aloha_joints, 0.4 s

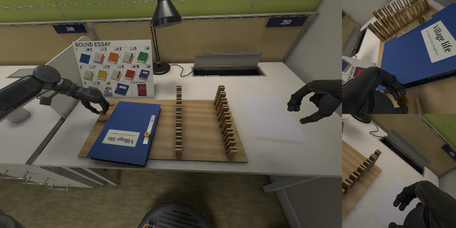R joints 87 69 -49 123 76 -88 40, 466 -279 215, 0 0 -100, 99 17 0, 30, tips 15 25 124, 24 69 125, 7 69 126, -10 40 66, -21 39 59. L joints 78 79 -69 82 121 -73 -70, 472 450 63, 0 0 -100, -41 91 0, 14, tips 15 -32 124, 24 -61 125, 7 -60 125, -9 -41 57, -21 -40 52. Torso joints 172. Base. Head 13 40. Camera 164 20 498, 62 17 -76, 22 -98 -4
[1.367, 1.379, -1.209, 1.423, 2.104, -1.282, -1.217, 0.15, 0.015, -0.032, 0.124, 0.024, -0.061, 0.125, 0.007, -0.060, 0.125, -0.009, -0.041, 0.057, -0.021, -0.040, 0.052, 1.513, 1.197, -0.859, 2.142, 1.334, -1.544, 0.692, 0.31, 0.015, 0.025, 0.124, 0.024, 0.069, 0.125, 0.007, 0.069, 0.126, -0.010, 0.040, 0.066, -0.021, 0.039, 0.059, 0.172, 0.000, 0.000, 0.000, 0.222, 0.694]

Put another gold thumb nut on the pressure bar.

[1.388, 1.477, -1.194, 1.743, 1.893, -1.042, -0.610, 0.00, 0.016, -0.040, 0.122, 0.023, -0.056, 0.124, 0.006, -0.057, 0.124, -0.010, -0.042, 0.056, -0.021, -0.042, 0.051, 1.513, 1.196, -0.860, 2.141, 1.333, -1.543, 0.692, 0.31, 0.015, 0.025, 0.124, 0.024, 0.069, 0.125, 0.007, 0.068, 0.126, -0.010, 0.040, 0.066, -0.021, 0.039, 0.060, 0.172, 0.000, 0.000, 0.000, 0.224, 0.694]
